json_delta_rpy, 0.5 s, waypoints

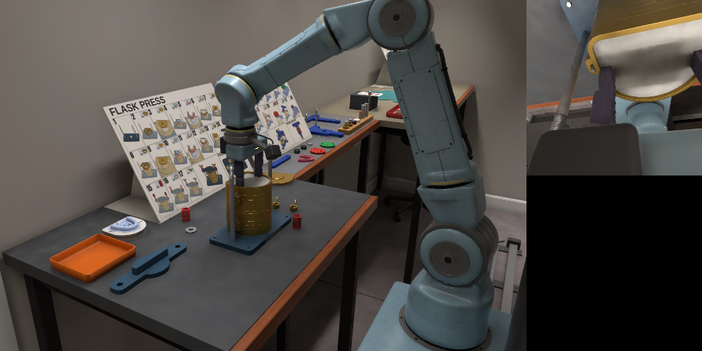R 497 37 134, 0 0 -100, -1 -100 0, 65. Camera 4 786 483, 47 -81 -35, -86 -51 0

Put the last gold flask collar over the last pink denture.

{"arm": {"position": {"x": -0.5, "y": -1.9, "z": 1.0}, "rotation": {"roll": 0.0, "pitch": 0.1, "yaw": 0.1}, "grip": 0.78}}
